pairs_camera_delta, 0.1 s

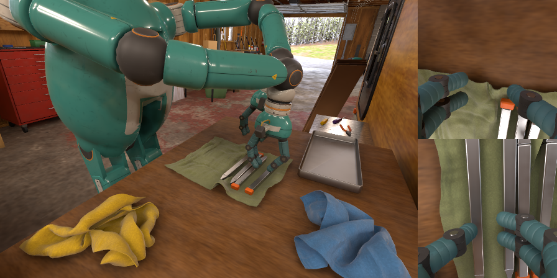R 147 67 598, -9 89 44, -80 -33 50, 19, tips 0 -19 145, 12 17 147, -12 17 147. L 149 -18 738, -21 84 50, 80 44 -40, 40, tips 0 29 145, 12 -28 147, -12 -28 147. Base. Camera 1138, 3 -91 -41

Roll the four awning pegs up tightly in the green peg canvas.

R: position x=+6 y=+3 z=-2 rotation rx=-1.9 ry=+1.2 rz=-2.7 thumb thumb_x=+0 thumb_y=+0 thumb_z=+0 index index_x=+0 index_y=+0 index_z=-1 middle middle_x=+0 middle_y=+0 middle_z=-1 | L: position x=+0 y=+0 z=+0 grip=-1 thumb thumb_x=+0 thumb_y=+0 thumb_z=+0 index index_x=+0 index_y=+0 index_z=+0 middle middle_x=+0 middle_y=+1 middle_z=+0
